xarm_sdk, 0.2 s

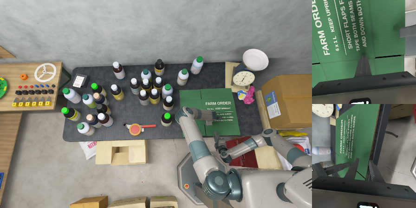R 393 -14 775, 74 0 -67, -67 -1 -74, 40. L 534 57 768, 12 -8 -99, -99 0 -12, 0. Base. Camera 184 495 2279, 33 1 -95, -3 -100 -2
right.set_servo_cartesian([392.5, -14.4, 774.6, -132.0, -0.3, -89.9])
right.set_gripper_position(268)
left.set_servo_cartesian([534.2, 57.1, 767.7, -173.3, -4.4, -90.4])
left.set_gripper_position(0)
base.move(0.0, 0.0, 0.0)

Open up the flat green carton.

right.set_servo_cartesian([394.6, -14.7, 787.2, -131.9, -0.3, -89.9])
right.set_gripper_position(265)
left.set_servo_cartesian([534.2, 56.8, 764.2, -173.2, -4.5, -90.4])
base.move(0.2, 0.0, 0.0)
